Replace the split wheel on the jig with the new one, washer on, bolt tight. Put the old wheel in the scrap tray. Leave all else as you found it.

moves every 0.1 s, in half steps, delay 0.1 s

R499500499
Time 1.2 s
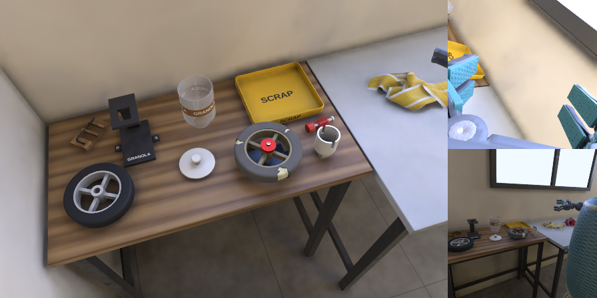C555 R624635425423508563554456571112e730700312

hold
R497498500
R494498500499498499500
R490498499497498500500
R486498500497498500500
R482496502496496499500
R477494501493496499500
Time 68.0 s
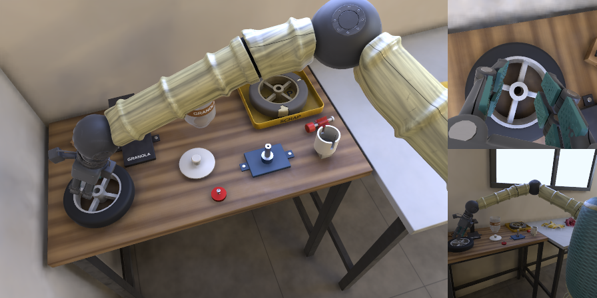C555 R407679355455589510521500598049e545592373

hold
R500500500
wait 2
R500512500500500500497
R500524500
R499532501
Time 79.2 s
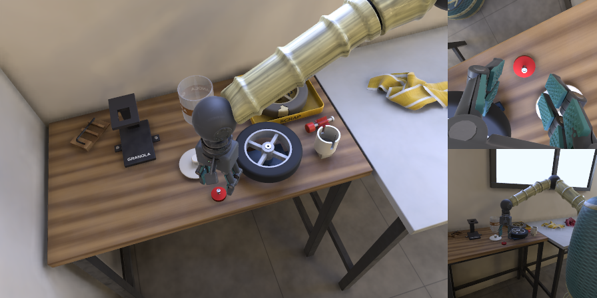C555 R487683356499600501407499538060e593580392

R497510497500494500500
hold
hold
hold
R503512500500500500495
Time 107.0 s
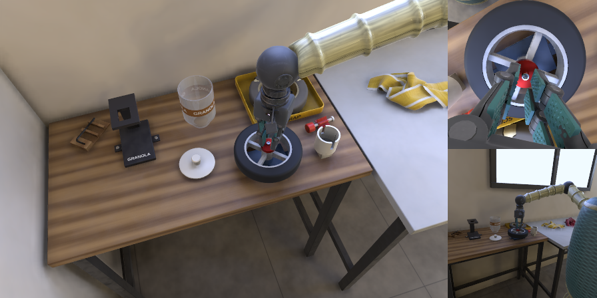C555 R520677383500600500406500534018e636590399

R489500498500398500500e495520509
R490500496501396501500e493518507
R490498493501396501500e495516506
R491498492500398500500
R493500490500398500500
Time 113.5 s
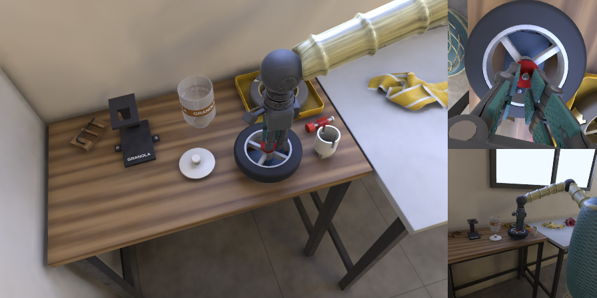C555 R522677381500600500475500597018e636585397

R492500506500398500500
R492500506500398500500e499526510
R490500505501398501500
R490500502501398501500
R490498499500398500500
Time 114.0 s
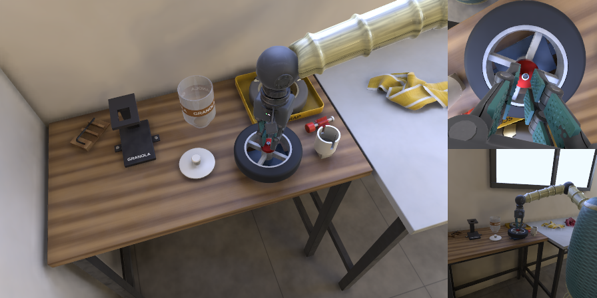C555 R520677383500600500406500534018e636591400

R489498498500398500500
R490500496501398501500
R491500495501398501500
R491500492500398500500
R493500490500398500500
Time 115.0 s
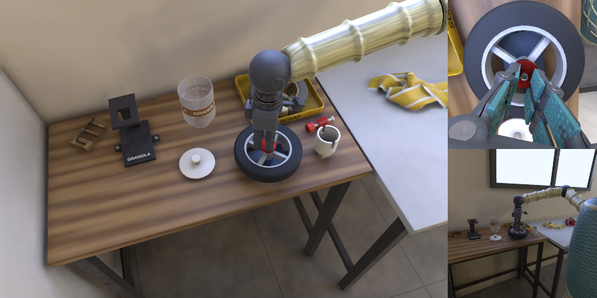C555 R517677381500600500488500401018e632598402

hold
R501498499500504500500
R500498500500526500500
R502498504499552499500
R503498506499576499500
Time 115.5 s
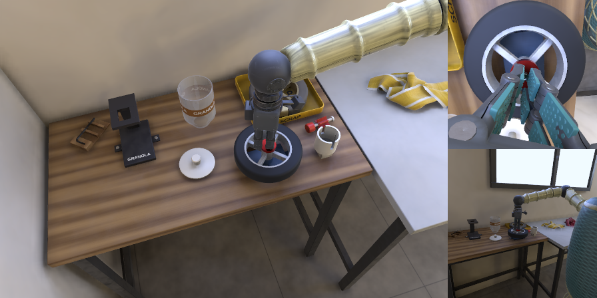C555 R516677381500600500485500401008e632598402

R504498507500594500500
R506498505500600500500
R509498505499602499500
R510498504499602499500e508492497
R511498502500602497500
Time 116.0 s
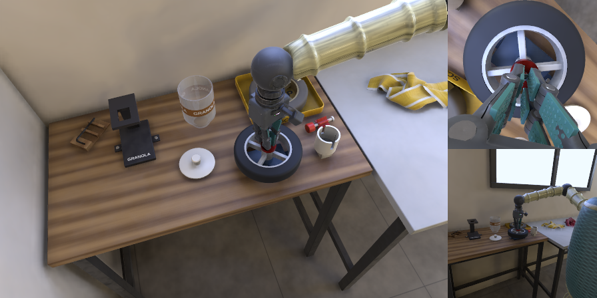C555 R518677383499600500416499446008e634594401

R511498500500602497500
R510498498499602499500
R511498497499602499500
R510498495497602497500
R510498493497602497500e503486494
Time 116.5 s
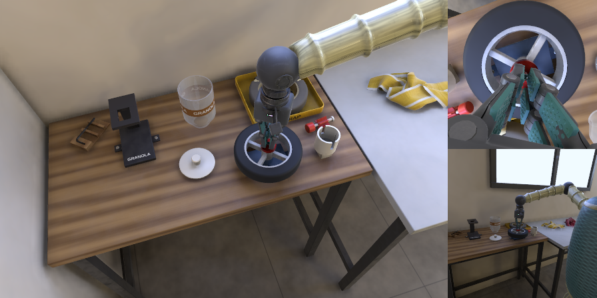C555 R520677383499600500408499539008e636591400

R508498491500602497500e503486494
R507498490500600497500
R505498489499602499500
R502498489499602499500
R502498489499602499500
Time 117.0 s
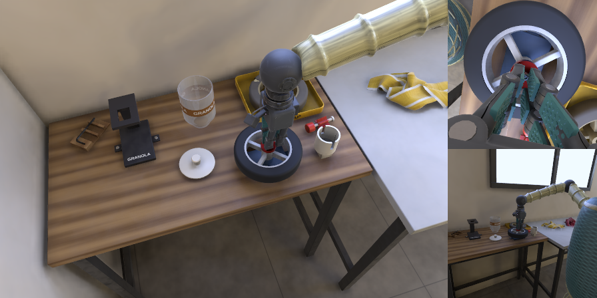C555 R522677381500600500480500598008e636586398

R500498489499602499500
R497498489499602499500e487476490
R495498490499602499500
R494498492499602499500
R493498493499602499500
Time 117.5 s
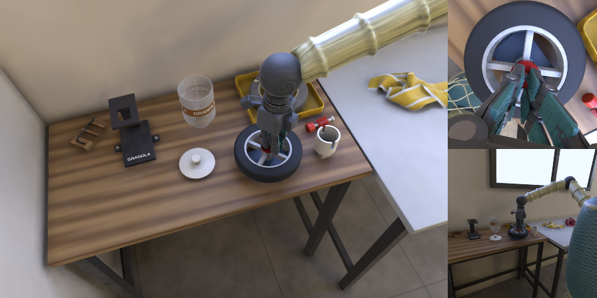C555 R521677378500600500569500572008e633578395

R491498495499602499500
R491498495499602499500e478468485
R491498497499604499500e477468484
R492498500499604499500e475464480
R493498502500588497500
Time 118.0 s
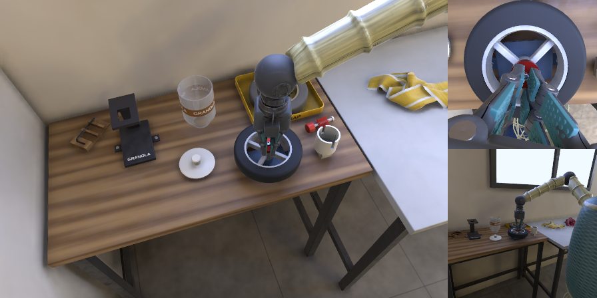C555 R519677378500600500599500483008e627569390

R494498500500566497510
R497498500500538500500
R500500500500514500500
hold
hold
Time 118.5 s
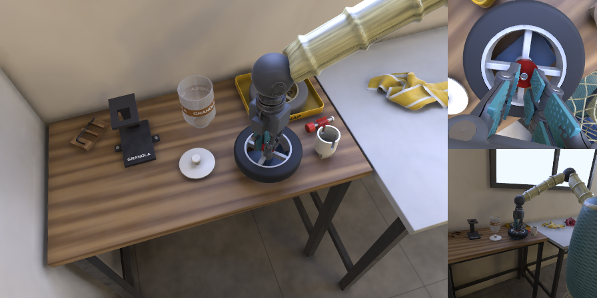C555 R518677378500600500577500436018e624564387

hold
hold
R500500497501474501500
R504500496501446501500
R508500497500422500500
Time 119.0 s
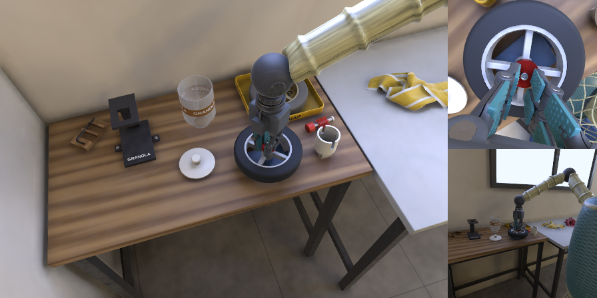C555 R518677378500600500582500443018e624564387

R511500497500404500500
R510500498501396501500
R510498501501396501500e525540520
R509498503500398500500e523540519
R507500504500398500500
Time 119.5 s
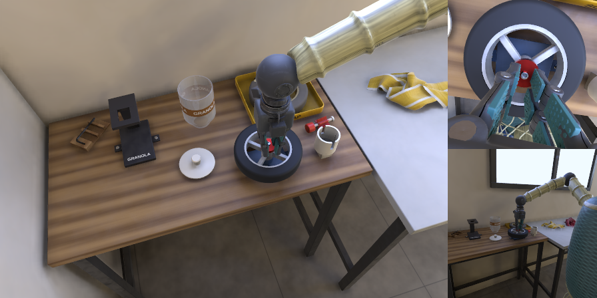C555 R520677377500600500597500526018e630573392

R507502507501398501500
R507500507501398501500
R504500507500398500500
R502500510500398500500
R502500510501398501500
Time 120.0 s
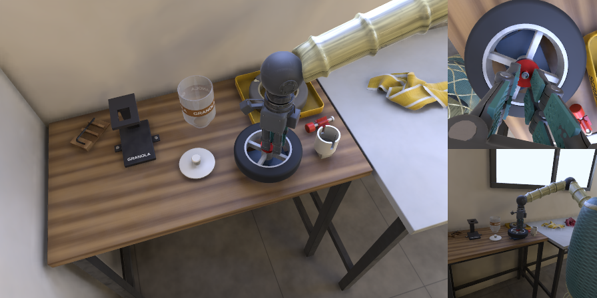C555 R522677379500600500533500594018e635582396

R499498510501398501500
R496498507500398500500
R493500507500398500500
R493500507501398501500
R495500506501398501500e499526510
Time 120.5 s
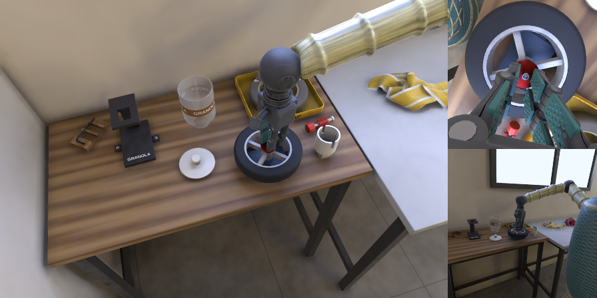C555 R522677382500600500441500581018e636588398

R490500505501398501500
R489500503500398500500
R489500500500398500500
R489500498501398501500
R490500496501398501500
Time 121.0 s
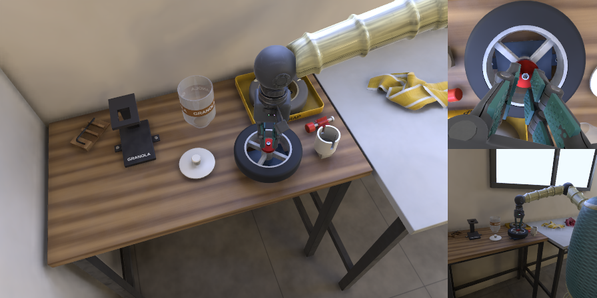C555 R519677383500600500400500496018e635593401

R490498493501396501500
R491500492500396500500
R493500490500398500500
R495500490500400500500e499520507
R497500492501414501500
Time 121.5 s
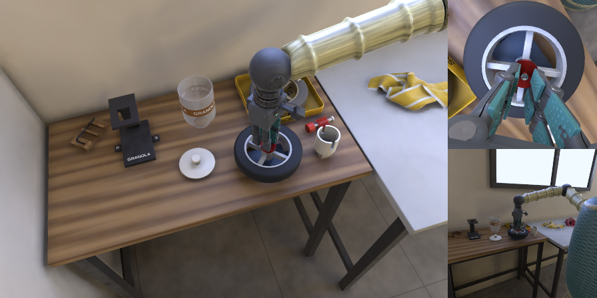C555 R517677382500600500447500415018e633596402

R498500493500434503482
R500498494500462500500
hold
hold
R499498499500504500500
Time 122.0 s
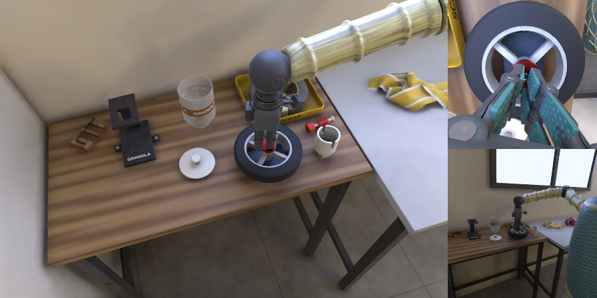C555 R517677381500600500495500400008e632599403

R500498500500524500500
R500498503500550500500
R502498504499576499500
R504498507499594499500
R504498507500602500500
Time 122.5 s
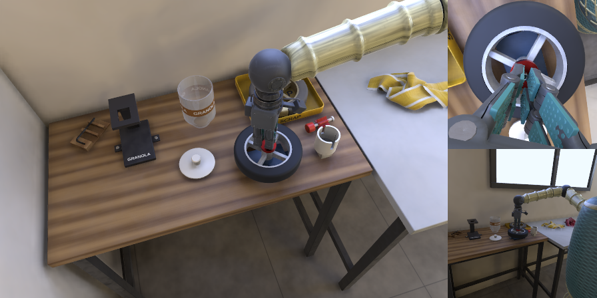C555 R517677381500600500461500408008e633597402

R507498507500606500500e507490496
R509498505499606499500e507490496
R510498504500604497500e507488496
R510498501500604497500
R511498500500602497500
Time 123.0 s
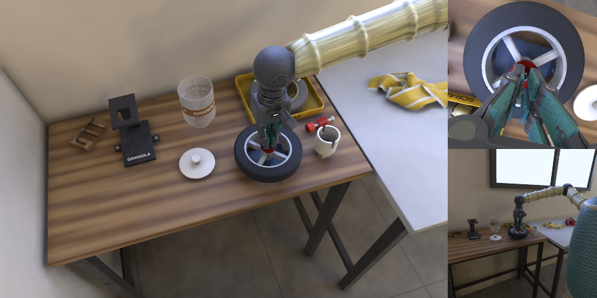C555 R519677383500600500402500482008e635594401

R511498497499600499500
R510498495499600499500
R510498493500600497500
R508498491500600497500
R508498491499600499500e503486494
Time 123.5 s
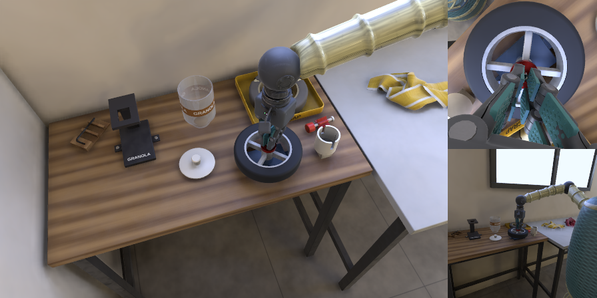C555 R521677382500600500429500570008e636589399

R507498490499600499500
R505498489499600499500
R502498489499600499500
R500498489497600497500
R500498489497600497500e487476490
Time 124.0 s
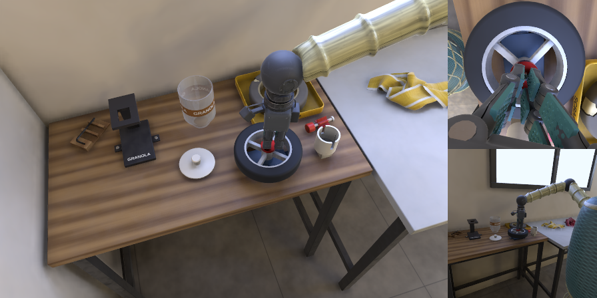C555 R522677380499600501516500599008e636583397

R497498489499600499500e487476490
R495498490499602499500e484472488
R494498492499604499500e478470485
R493498493499606499500e477468484
R491498495499606499500e475466482
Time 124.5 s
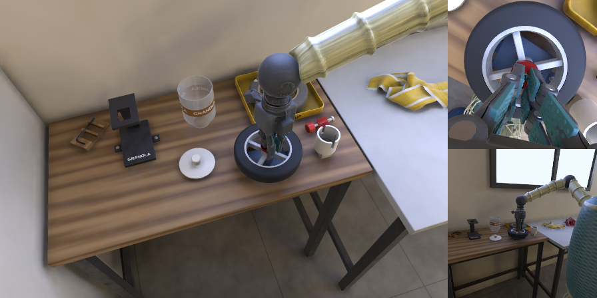C555 R521677378499600500590500543008e632576394

R491498497499600499500e475466482
R493498499499582499500e480472484
R496498499499560499500
R497498497499530499500
R500498497500510500500
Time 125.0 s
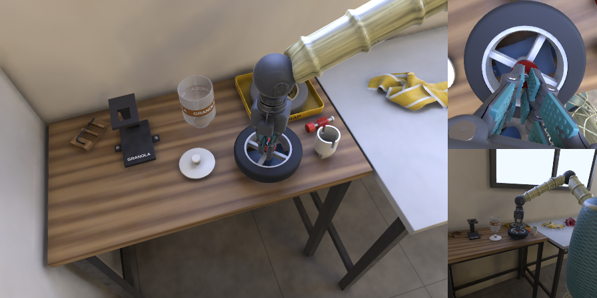C555 R518677378500600500593500463008e626568389

hold
hold
R499498499500500500500
hold
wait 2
R500498497500500500514
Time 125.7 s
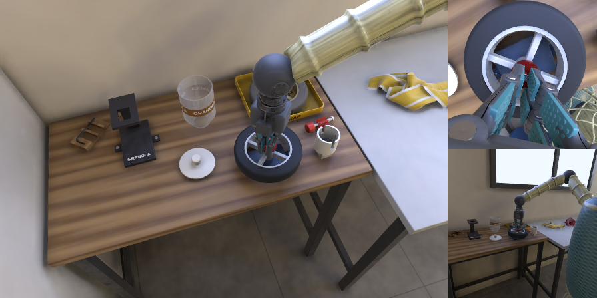C555 R518677378500600500591500458008e626567389

hold
R500500500
hold
hold
hold
